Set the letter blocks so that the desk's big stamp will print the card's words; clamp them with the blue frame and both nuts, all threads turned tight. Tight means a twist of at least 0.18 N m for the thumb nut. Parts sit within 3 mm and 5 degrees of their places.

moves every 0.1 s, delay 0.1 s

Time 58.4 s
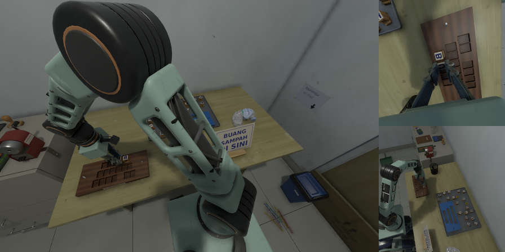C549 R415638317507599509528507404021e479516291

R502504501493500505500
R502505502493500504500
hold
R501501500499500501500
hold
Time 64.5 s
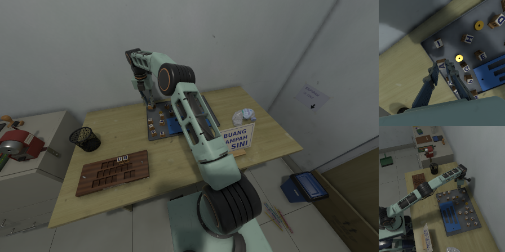C549 R435631406501600500600499496021e489547337

R485496447501520499500e502460472
R485499443502523499500e498463469
R485500442502523499500
R485500442501523500500
R485499443501523500500
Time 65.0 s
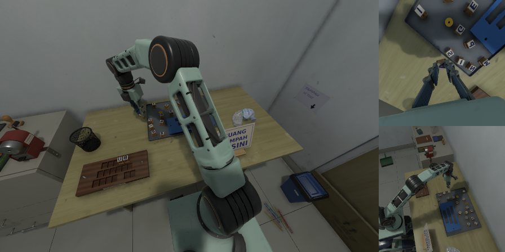C549 R427629378503600504591499458021e488528320

R485500444501523500500
R484500443502522499500
R484500442502522499500
R485500443502523500500
R485500443502523501500
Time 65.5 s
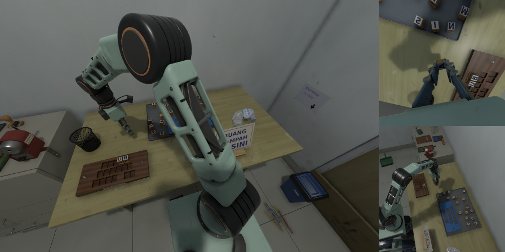C549 R418629347506600507566501425021e483519303

R485500444502522501500
R485500445502522500500
R487501453502519500500
R490502466502514500500
R494502481501508501500
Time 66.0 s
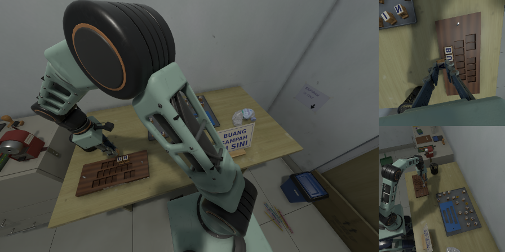C549 R410629319508599509533506406021e478516290

R498501492
R500500499499501500500e501501504
hold
hold
hold
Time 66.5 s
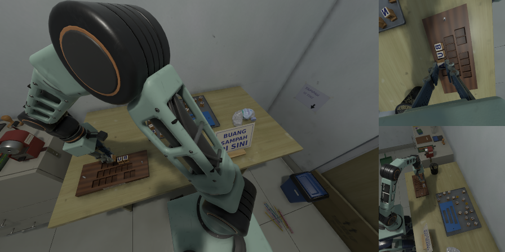C549 R409629316508599509528506404021e478516290

R499508500
R499515500
R500517500
R501514500
R500510500
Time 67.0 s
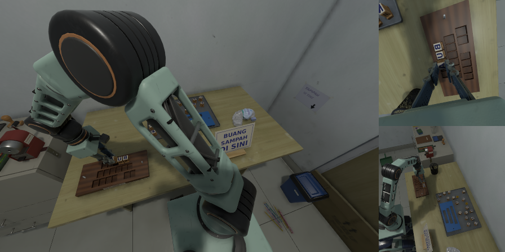C549 R409635316508599509528506404021e475518291

R500507500
R498503498
R498502496500500501500
R499503498498500502500
R501503500495500504500
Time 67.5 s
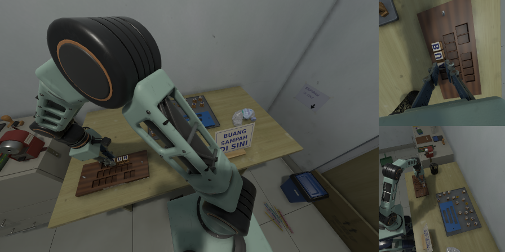C549 R409638315507599509528507404021e475518291

R502504501493500505500
R502504502494500505500
hold
R501501500
R500501500500500500500
